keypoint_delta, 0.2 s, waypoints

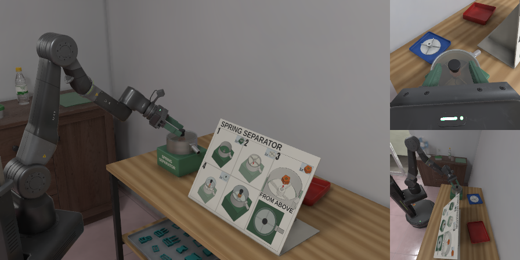R -64 615 1553, 81 58 -5, -5 0 -100, 60. Base. Camera 777, 0 37 93, 100 0 0

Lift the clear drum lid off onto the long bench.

R508508499499500500500500500
